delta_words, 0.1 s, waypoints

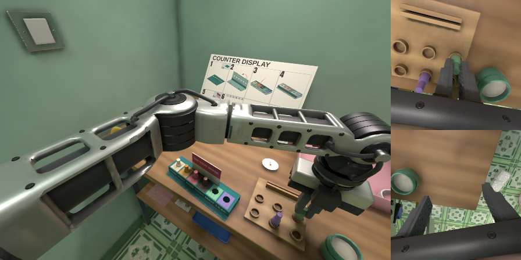R 406 278 76, -1 100 0, 98 1 -18, 76. L 247 352 180, 0 100 0, 84 0 -54, 10. Base. Camera 403, 0 59 81, 100 0 0

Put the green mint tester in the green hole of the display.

R right 0 ccw 1 L left 1 up 19 tipaway 0 close 10 B500500500
